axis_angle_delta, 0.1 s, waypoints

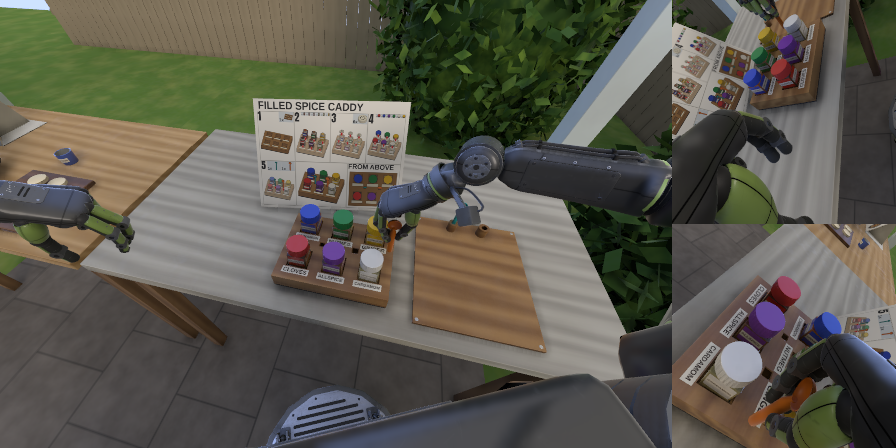R 407 -197 127, -1 -1 -100, 38 93 -1, 5, tips 14 34 124, 24 54 125, 6 53 125, -10 42 58, -22 41 53. L 412 332 211, -1 0 -100, -17 99 0, 61, tips 15 -9 125, 24 -85 126, 6 -85 125, -10 -40 66, -21 -39 60. Base. Head -11 50. Camera 98 -14 567, 63 -12 -77, -19 -98 0

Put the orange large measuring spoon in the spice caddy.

right position: 1.4 5.1 -0.3; rotation: 0.89 -0.41 0.21 0.3; gripper: 0.0; thumb: 0.1 0.6 -0.1; index: -0.1 -0.5 -0.2; middle: 0.0 -0.1 -0.1; ring: 0.0 0.0 0.0; little: 0.0 0.0 0.0
left position: 0.0 0.0 0.0; rotation: -0.14 -0.39 -0.91 0.2; gripper: 6.2; thumb: 0.0 0.0 0.0; index: -0.1 -0.1 0.0; middle: 0.0 -0.1 0.0; ring: 0.0 0.0 -0.1; little: 0.0 0.0 0.0
base: 0.0 0.0 0.0
head: 0.2 0.0
